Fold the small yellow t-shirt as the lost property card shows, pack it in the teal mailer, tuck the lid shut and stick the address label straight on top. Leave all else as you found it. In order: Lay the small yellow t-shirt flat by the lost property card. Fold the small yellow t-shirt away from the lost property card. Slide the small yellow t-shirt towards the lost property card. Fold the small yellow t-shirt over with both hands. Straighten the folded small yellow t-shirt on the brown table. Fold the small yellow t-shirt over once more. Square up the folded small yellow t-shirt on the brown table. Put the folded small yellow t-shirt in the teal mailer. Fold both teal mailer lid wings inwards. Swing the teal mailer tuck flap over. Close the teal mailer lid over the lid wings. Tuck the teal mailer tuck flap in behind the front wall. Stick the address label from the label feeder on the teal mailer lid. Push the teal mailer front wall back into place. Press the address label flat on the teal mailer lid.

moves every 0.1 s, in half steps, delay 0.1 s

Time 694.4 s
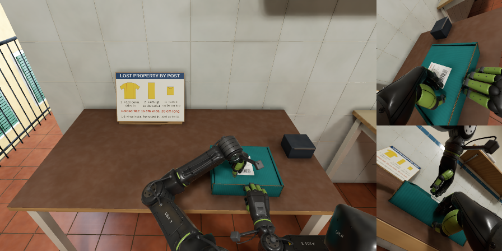C537 R559681375500564577500423564025t515527624i521567625m503568626r487567621l472569609e637667314 L551668394493600498439494421018t515469624i521437625m504437625r487436622l472434609e476652354

L536494556
L538496554
L538498550
L537500546
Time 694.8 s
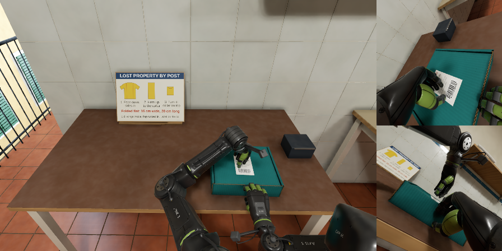C537 R559681375500564577500423564025t515527624i521567625m504567626r487567621l472569609e637667314 L558667406492600497438493422018t515469624i521437625m504437625r487436622l472434609e487652360

L537502546
L533502543
L524504534
L513508523
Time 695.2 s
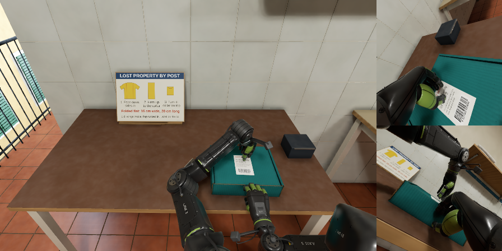C537 R559681375500564577500423564025t515527624i521567625m504567626r487567621l472569609e636667314 L566668417492600497438493422018t515469624i521437625m504437625r487436622l472434609e497650363

L505514511
L501512506
hold
L502500498
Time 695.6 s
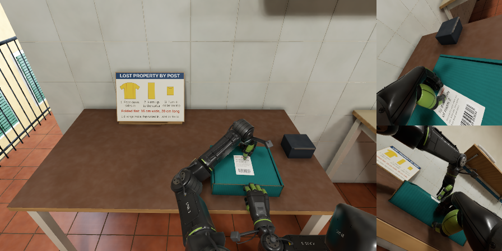C537 R559681375500564577500423564025t515527624i521567625m504567626r487567621l472569609e636667314 L567670420492600497438493422018t515469624i521437625m504437625r487436622l472434609e499651364

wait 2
Li500499501
L500502496
L500504496
L500506498
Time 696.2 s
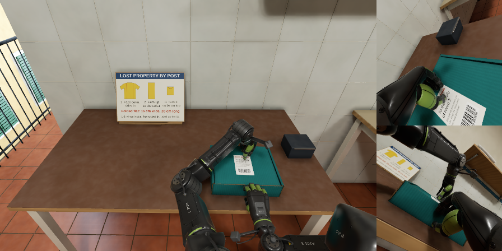C537 R559681375500564577500423564025t515527624i521567625m504567626r487567621l472569609e636667314 L567671421493600498438494422018t515469624i521437625m504437625r487436622l472434609e499651364

L500508498
hold
L499508494
L499508488i500498501
L498508482i500498501
L499508474
